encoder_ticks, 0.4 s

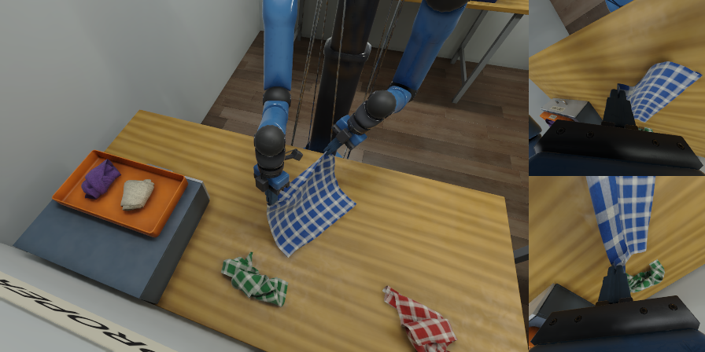R joints -16 23 98 1 -110 42, 568 -73 184, 17 7 -98, 42 90 14, 2. L joints -18 -16 140 23 -103 1, 329 47 182, 18 -45 -87, 48 82 -33, 2. Torso joints 728. Base. Camera 909 60 885, -49 -22 -84, -35 94 -4
1869,2309,3162,2063,794,2524,2,1845,1863,3637,2306,877,2055,2,728,0,0,2048

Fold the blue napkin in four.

1896,2285,3145,2057,793,2493,3,1734,1888,3580,2244,871,2135,3,728,0,0,2048
